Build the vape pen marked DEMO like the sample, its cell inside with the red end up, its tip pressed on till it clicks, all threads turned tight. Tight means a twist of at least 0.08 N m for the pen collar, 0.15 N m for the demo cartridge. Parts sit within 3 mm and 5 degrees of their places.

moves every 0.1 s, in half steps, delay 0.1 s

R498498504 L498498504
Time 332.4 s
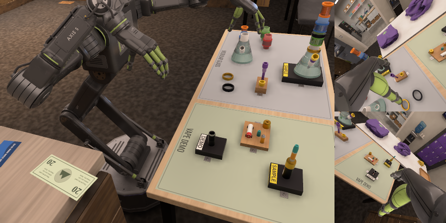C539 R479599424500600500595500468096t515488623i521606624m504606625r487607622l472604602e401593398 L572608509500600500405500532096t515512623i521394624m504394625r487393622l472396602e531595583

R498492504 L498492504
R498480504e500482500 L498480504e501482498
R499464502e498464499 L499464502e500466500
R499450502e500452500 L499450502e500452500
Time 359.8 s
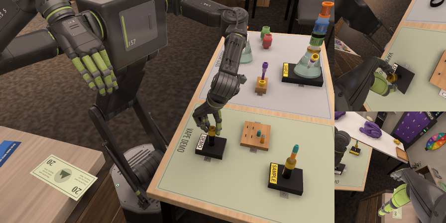C539 R454578381500600501572501430096t515488623i521606624m504606625r487607622l472604602e374572391 L529660419520596481569472433032t514478625i524431625m506431625r490457556l478458551e554588478

L499498497499394502500t501499500r500501502l500500503e529494533
L501496498497392501500i499499500m500499500r500502506l501502505
L503496499500392500500r500501504l500501503
L502498501499394502500l500501502e526480531
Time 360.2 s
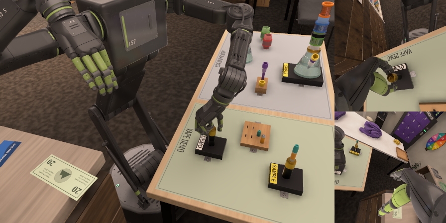C539 R454578381500600501572501430096t515488623i521606624m504606625r487607622l472604602e374572391 L529660419528596501596472504031t515477625i524431625m506431625r490458558l478459554e560587485

L501498498499396502500r500500502l500500502
L501498498499400502500
L503496499500404500500
L504498502500408500500r500500502l501500501
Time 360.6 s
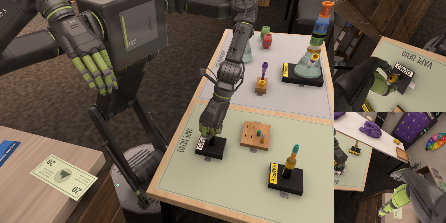C539 R454578381500600501572501430096t515488623i521606624m504606625r487607622l472604602e374572391 L529660419519596520565473571032t515477625i523430625m506430625r490458562l478460557e565582491

L503498503499408502500r500500502e505494504
L500500504499404502500r500500502l500500501e507540514
L503500503500400500500l500501501e503548508
L505498502500396500500r500501501
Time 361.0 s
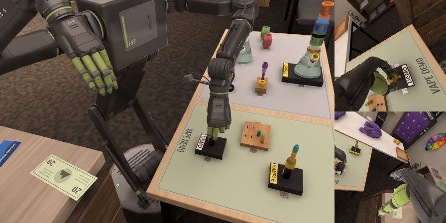C539 R454578381500600501572501430096t515488623i521606624m504606625r487607622l472604602e373572392 L529660419501596527504473596032t515477625i523430625m506430625r490459564l478460558e566582493

L503498503500392500500r500501501
L502498505500392500500r500501501l501500501
L502498505500392500500l501500501e475514467
L502498505500392500500r500500501
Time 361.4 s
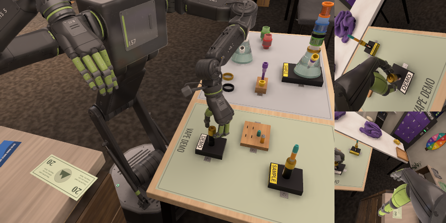C539 R454578381500600501572501430096t515488623i521606624m504606625r487607622l472604602e373572392 L529660419481596519434473570032t515477625i523430625m506430625r490460565l478461559e564587490

L502498505500392500500
L501500507500392500500e469522466
L499498508500392500500e472508470
L499498508500392500500e470510469
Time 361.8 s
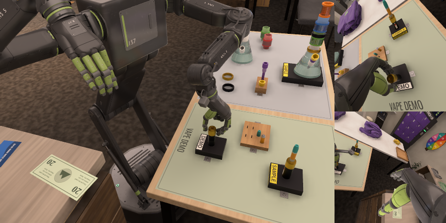C539 R454578381500600501572501430096t515488623i521606624m504606625r487607622l472604602e373571392 L529660419473596499404473500032t515477625i523430625m506430625r490460566l479461560e558591483

L498498505500406500500e475516478
L498500504500446500500
hold
hold
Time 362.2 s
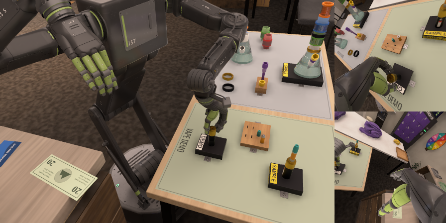C539 R454578381500600501572501430096t515488623i521606624m504606625r487607622l472604602e373571392 L529660419478596483423473443032t515477625i523430625m506430625r490460566l479461560e554594479

Lt500496499i500502500m500502500
L501496503t500493499i500505500m500504500
L501496503500510500500t500494500m500504500
L502498501500524500500t500501500i500505500m500504500
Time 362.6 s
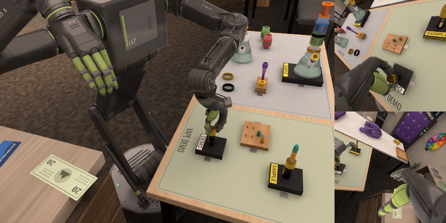C539 R454578381500600501572501430096t515488623i521606624m504606625r487607622l472604602e373571392 L529660419478596484422473443026t515474624i523433625m506433625r490460566l479461560e554593479

L502498501498550499500t500498499i500502499m500501499
L501498498497576501500t500490498i500504499m500503499r500500498l500500498
L501498498499598502500t501483496i499506498m500505498r500500497e525474522
L501498498500608500500t501483495i499507498m500507498r500500497l501500497
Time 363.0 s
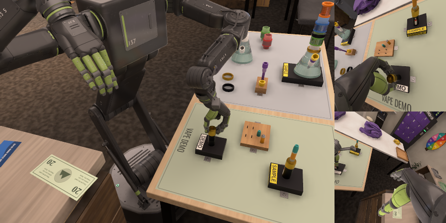C539 R454578381500600501572501430096t515488623i521606624m504606625r487607622l472604602e373571392 L529660419473596494405472483023t515473624i524434625m506434625r490460565l479460559e556592481

L499498497499612497500t501483495i499509498m500509497r500500497
L499498497498612499500r500500497l501500498e526476529
L498498499500612500500r500500497l500500498
L498496499500612500500r500500497l500500498
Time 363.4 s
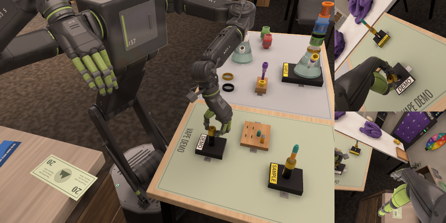C539 R454578381500600501572501430096t515488623i521606624m504606625r487607622l472604602e373572392 L529660419478596516424473559022t515472624i524436625m507434625r490460561l479460556e562586487

L496496500500612500500e517492525
L496498500500610500500m499508497r500499497l500499498e510486513
L497498503500602500500e506484507
L498496504500596500500
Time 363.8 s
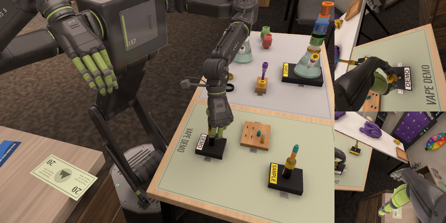C539 R455578381500600501572501430096t515488623i521606624m504606625r487607622l472604602e373572392 L529660419498596527492473596022t516472624i524436625m506434625r490459558l479460553e566583492

L498496504500594500500r499499499l500499498
L498498504500594500500
L498498504500594500500e490520487
L499498506500598500500r500499499
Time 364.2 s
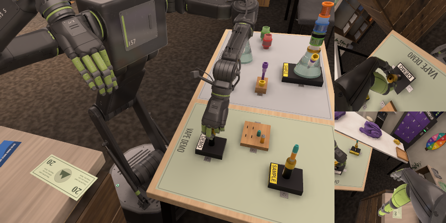C539 R454578381500600501572501430096t515488623i521606624m504606625r487607622l472604602e373572392 L529660419517596522557473578022t516472624i524435626m506435625r490458557l478459551e566585493

L499498506501602498500
L499498506503608499500e472522465
L501498507503614499500
L501498507501614498500e466504459
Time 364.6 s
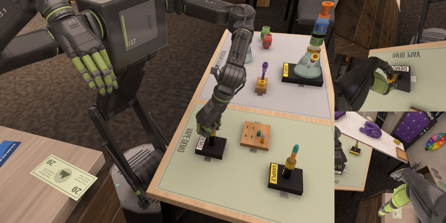C539 R454578381500600501572500430096t515488623i521606624m504606625r487607622l472604602e373572391 L529660419527596504595473515022t516472624i524435626m506434625r490458556l478459551e562589488

L503498508501614498500
L504498506501614498500
L504498506501614498500e465496460
L504498506502614496500
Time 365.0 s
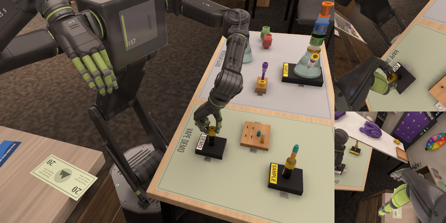C539 R454578381500600501572501430096t515488623i521606624m504606625r487607622l472604602e373571392 L529660419520596481574472438022t516471624i524434626m506434625r490458556l478459551e556591480

L505498504502614496500e476484476
L507498503501614498500
L505498502501608498500
L504498502501572498500e492486492
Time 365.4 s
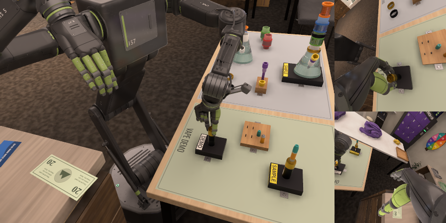C539 R454578381500600501572501430096t515488623i521606624m504606625r487607622l472604602e373572391 L529660419500596472502472404022t516471624i524435626m506434625r490458556l478459551e551588475

hold
L501498503499504497500
hold
hold
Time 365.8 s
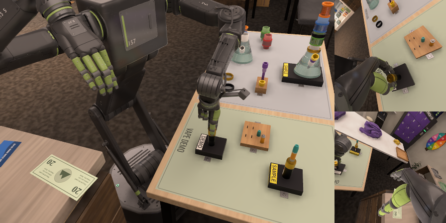C539 R454578381500600501572501430096t515488623i521606624m504606625r487607622l472604602e374571391 L529660419495596473481473406022t516471624i524435626m506434625r490458556l478459551e551586474

Lt500487496i498507498m501506498
L501498503500492500500t500495499i499503499m500503499
L499498502500470500500t500501500i500499500m500499500
L497498501497444501500t501503500i501497500m500497500
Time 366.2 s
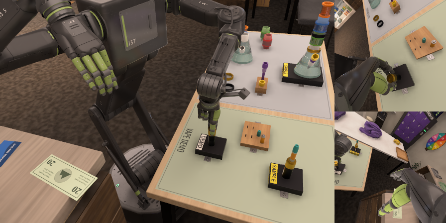C539 R454578381500600501572501430096t515488623i521606624m504606625r487607622l472604602e373571391 L529660419497596473487473405023t515472624i524435625m506433625r490458556l478459551e550586474

L495498502497418501500t501503500i500496500m500497500e506514507
L495498502500400500500i500498500
L495498502500394500500i500499500e513512515
L497498501499390502500t500501500i500499500m500501500r500501502l500501501
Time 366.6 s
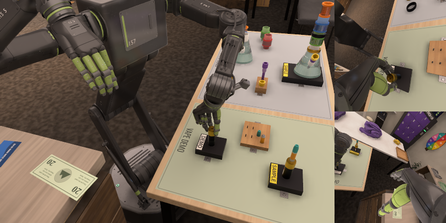C539 R454578381500600501572501430096t515488623i521606624m504606625r487607622l472604602e373572391 L529660419514596476546472416030t515475624i524431626m506430625r490458556l478459551e552589476

L498498499499388502500e526508529
L498498499500390500500l500500501
L498496499500392500500r500500502l500500502e530498535
L500498500497390501500l501501502
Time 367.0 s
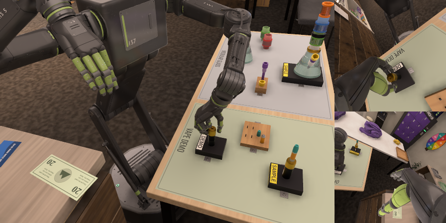C539 R455578381500600501572501430096t515488623i521606624m504606625r487607622l472604602e373571392 L529660419527596494593472478030t515476624i524430626m506431625r490459558l478459552e557591482

L501498498497390501500m500499500r500502503l501502503e530486535
L501498498499392502500r500502504l501502503
L503496499499396502500l501501503
L502498501499400502500l500500502
